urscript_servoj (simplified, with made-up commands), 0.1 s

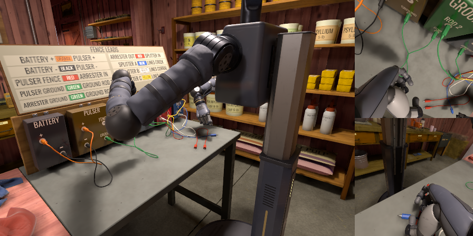R joints 60 47 -93 105 -72 77 117, 288 -164 70, -36 -23 -90, -54 84 0, 16, tips 17 25 106, 17 69 108, 7 43 74, -10 41 66, -22 39 59. L joints 25 56 -26 117 -96 93 -71, 406 194 193, -27 -83 -48, -29 -41 87, 17, tips 17 -25 106, 17 -69 108, 6 -44 74, -10 -40 66, -22 -39 60. Torso joints 782. Base. Camera -266 779 471, 62 -72 -31, -76 -65 -2
right: servoj([1.0515, 0.8197, -1.6221, 1.8394, -1.2563, 1.3369, 2.0353])
right: rq_move(211)
right: set_thumb([0.017, 0.025, 0.106])
right: set_index([0.017, 0.069, 0.108])
right: set_middle([0.007, 0.043, 0.074])
right: set_ring([-0.010, 0.041, 0.066])
right: set_little([-0.022, 0.039, 0.059])
left: servoj([0.4439, 0.9698, -0.4511, 2.0504, -1.6700, 1.6158, -1.2424])
left: rq_move(210)
left: set_thumb([0.017, -0.025, 0.106])
left: set_index([0.017, -0.069, 0.108])
left: set_middle([0.006, -0.044, 0.074])
left: set_ring([-0.010, -0.040, 0.066])
left: set_little([-0.022, -0.039, 0.060])
set_torso([0.782])
set_base([0.000, 0.000, 0.0000])

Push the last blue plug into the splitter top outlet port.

right: servoj([1.0034, 0.7892, -1.6396, 1.7697, -1.2895, 1.3035, 1.9839])
right: rq_move(210)
right: set_index([0.017, 0.070, 0.108])
right: set_little([-0.021, 0.039, 0.059])
left: servoj([0.4432, 0.9702, -0.4507, 2.0501, -1.6695, 1.6152, -1.2434])
left: set_ring([-0.010, -0.040, 0.065])
left: set_little([-0.021, -0.039, 0.060])
set_base([0.000, 0.000, -0.0003])
